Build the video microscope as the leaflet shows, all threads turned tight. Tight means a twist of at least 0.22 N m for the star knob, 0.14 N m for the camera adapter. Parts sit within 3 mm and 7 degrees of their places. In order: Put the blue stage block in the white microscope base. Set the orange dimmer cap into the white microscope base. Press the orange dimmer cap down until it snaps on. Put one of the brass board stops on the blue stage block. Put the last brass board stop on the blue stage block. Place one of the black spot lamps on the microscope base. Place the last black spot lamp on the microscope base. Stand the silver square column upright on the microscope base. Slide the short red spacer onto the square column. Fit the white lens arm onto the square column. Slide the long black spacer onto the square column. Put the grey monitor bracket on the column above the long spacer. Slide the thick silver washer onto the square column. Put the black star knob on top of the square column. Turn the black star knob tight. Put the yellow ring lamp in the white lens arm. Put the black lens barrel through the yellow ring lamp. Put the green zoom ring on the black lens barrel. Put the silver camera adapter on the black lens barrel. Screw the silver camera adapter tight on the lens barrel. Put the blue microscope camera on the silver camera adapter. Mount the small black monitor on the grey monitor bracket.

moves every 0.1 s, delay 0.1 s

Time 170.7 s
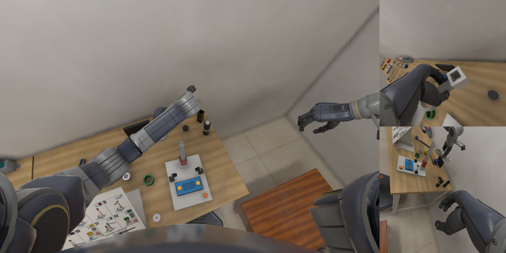C560 R613639326500600500407500537033t515523624i524570625m506570625r490540566l479539559e628553253 L475663347500600500592500461018t515469624i523436625m507436625r490458556l478458551e442621285 E500560

L505477479501497500500
L511477482502498498500e519509486
L507486488501498499500e533515473
L498494489499498501500t504472488m498514493r500499500e531513472
L495495491499498501500e522507480
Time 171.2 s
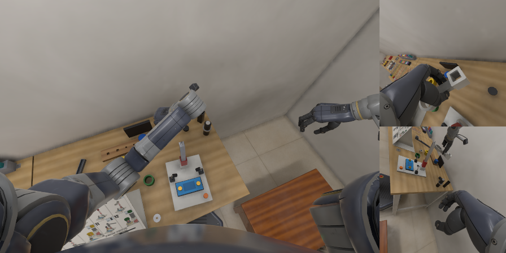C561 R614639325500600500407500537033t515523624i524570625m506570625r490540566l479539559e628553252 L478655341501600501594500465018t516469624i523436625m507436625r490458556l478458551e450625278 E500560

L496494493500498500500e517503487
L499492494500498500500e517502489
L500491493e518501489
L501491491500499500500e518501488
R500499498 L501492491500498500500t502472489i499515495m500513495e517500489
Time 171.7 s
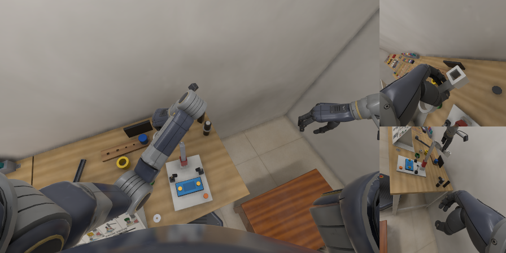C561 R614639325500600500407500537033t515523624i524570625m506570625r490540566l479539559e628553252 L478651337500600500595500468018t517469624i523436625m505437624r490457556l478458551e460627268 E500560

L501492491e517500489
L501488489501497500500e524498485
L502484485501496500500e531495481
L504482482500496500500e534492480
L504482481500496500500e533490481
